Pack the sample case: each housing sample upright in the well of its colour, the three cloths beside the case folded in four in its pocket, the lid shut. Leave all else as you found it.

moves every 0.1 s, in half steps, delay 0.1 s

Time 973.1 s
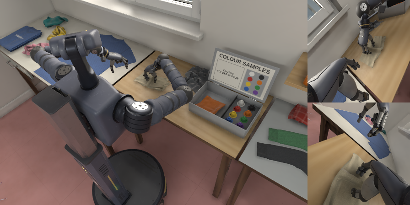C548 R473747520498600499419499558045t515517624i524576625m506577625r490540566l479539559e521699434 L424722526500600500408500461080t515501624i524406626m507406626r490460566l478461560e323666504

Rt501522495i499489498m500490497
Rt501518495i499490498m500490497r500500497
Rt500507498i500495499m500494499r500500497l501501498
Rt499485504i501505502m500504503r500500502l500500502
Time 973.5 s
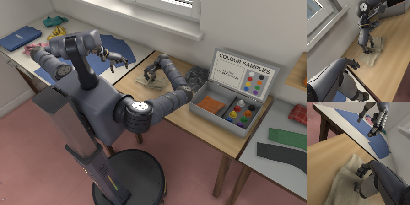C548 R473747520498600499419499558012t516539620i523565623m506566622r490540563l479539557e520699434 L424722526500600500408500461080t515501624i524406626m507406626r490460566l478461560e323666504

Rr500501503l500499502
Rt499488504i501504502m500503502
Rr500500502l500500502
Rt500501500m501500500
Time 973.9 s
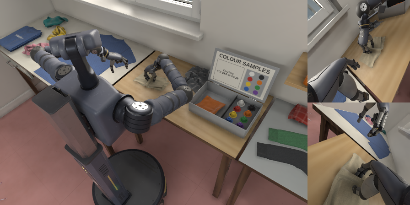C548 R473747520498600499419499558030t515524624i524570625m506570625r490540565l478539558e521699434 L424722526500600500408500461080t515501624i524406626m507406626r490460566l478461560e323666504

Rt501509498i499496499m500496499r500500499l501501500
Rt501516496i499492498m500493498r500500497l501501498
Rt502521494i499489497m499490497
Rt501516495i499492498r500500497l501500497
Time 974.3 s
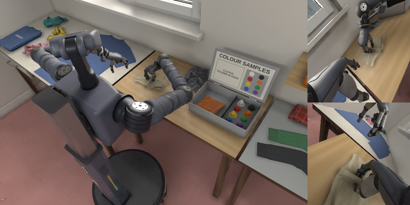C548 R473747520498600499419499558009t516538621i523562624m506563623r490540564l479540558e520699434 L424722526500600500408500461080t515501624i524406626m507406626r490460566l478461560e323666504

Rt501511497i499494499m500494499r500500497
R500498500m500496499l500500498
Rt500506498i500495499m500496499r500500497l500500498
Rt500506498m500495499l500500498
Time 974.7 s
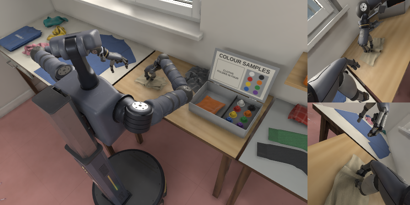C548 R473747520498600499419499558000t517544620i523559624m506559623r490540561l479540555e521699434 L424722526500600500408500461080t515501624i524406626m507406626r490460566l478461560e323666504

Rt500503499i500496499m500497499r500501497l500501498
Rt499500501i500498500m500498500l500501498
Rt499498501i500499500m500499500r500501498l500501498
Rt499496502m500500501r499501499
Rt499496502i500500501r499502500
